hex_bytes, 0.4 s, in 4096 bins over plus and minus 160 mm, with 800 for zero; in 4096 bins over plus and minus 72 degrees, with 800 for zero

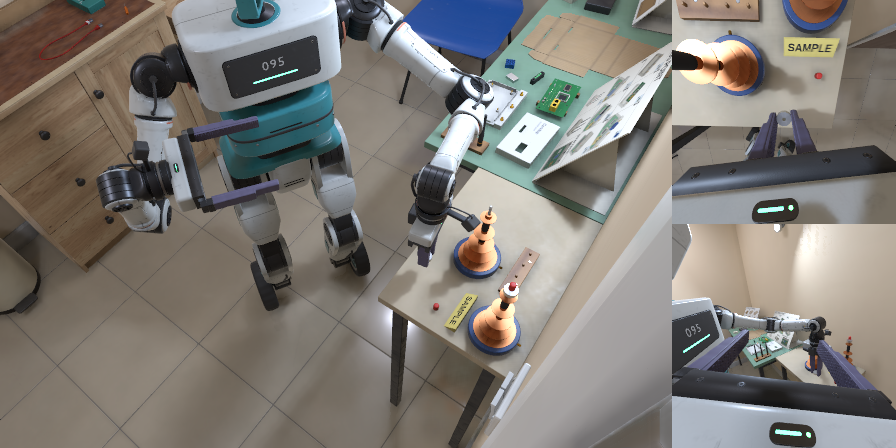R -190 678 641, 94 7 33, 30 24 -92, 128. L 127 1005 606, 0 100 0, -47 0 -88, 25. Base. Camera 1074, -6 82 57, 100 8 0

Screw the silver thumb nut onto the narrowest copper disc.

8008008008008008000009326DE3D2800800800FFA800800800
